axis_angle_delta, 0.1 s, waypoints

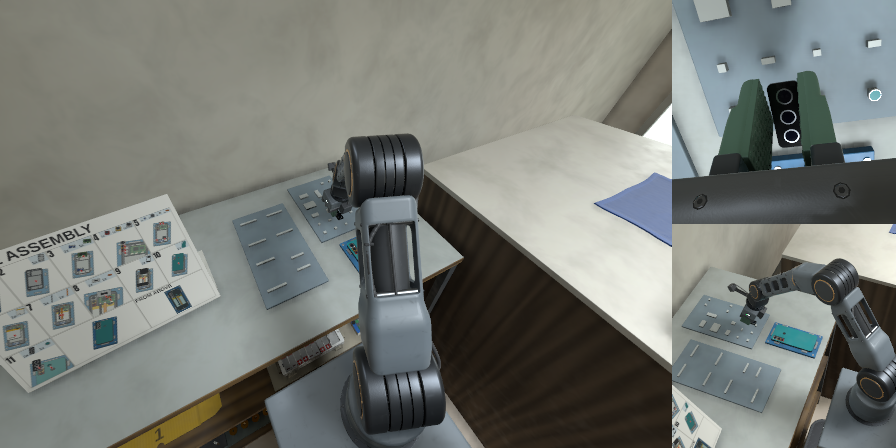R 570 -183 77, 35 -1 -94, 0 -100 1, 20. Base. Head -29 47. Camera 10 128 691, 60 -33 -73, -48 -87 0

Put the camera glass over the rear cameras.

position: -7.6 0.5 -0.7; rotation: 0.41 0.91 0.10 0.8; gripper: 1.8
base: 0.0 0.0 0.0
head: 0.4 0.0
